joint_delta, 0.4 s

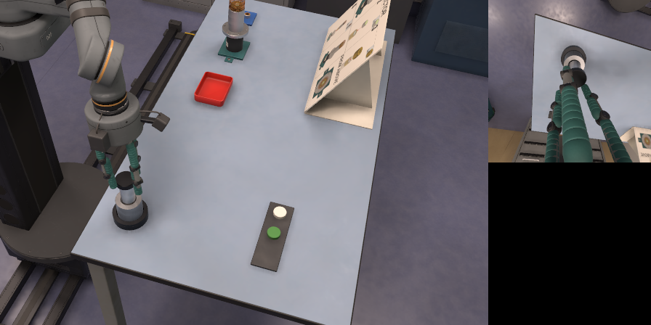R joints -7 59 41 83 -12 58 53, 503 -341 1006, 10 -6 -99, -84 54 -12, 51. Torso joints 832. Camera 875 -981 1904, -13 64 -75, 96 27 6

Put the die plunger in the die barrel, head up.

R497504509503504486503488
